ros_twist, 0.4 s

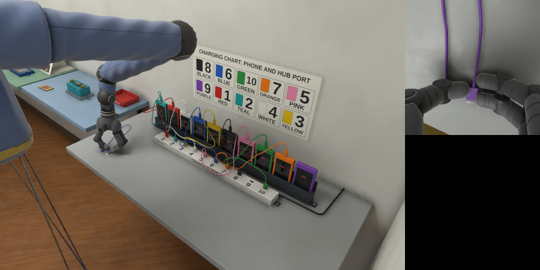R 500 146 855, -11 -1 -99, 56 -83 -5, 8, tips 0 -16 159, 15 14 160, -15 16 161. Base. Camera 35 -951 1661, 58 61 -54, 73 -69 1

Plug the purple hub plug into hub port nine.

twist: {linear: {x: 0.000, y: 0.001, z: -0.001}, angular: {x: 0.00, y: 0.00, z: 0.00}}
gripper: {position: 0.007}
thumb: {thumb_x: 0.000, thumb_y: -0.006, thumb_z: 0.000}
index: {index_x: 0.000, index_y: -0.014, index_z: 0.000}
middle: {middle_x: 0.000, middle_y: 0.006, middle_z: 0.000}
cmd_vel: {linear: {x: 0.000, y: 0.000}, angular: {z: 0.000}}
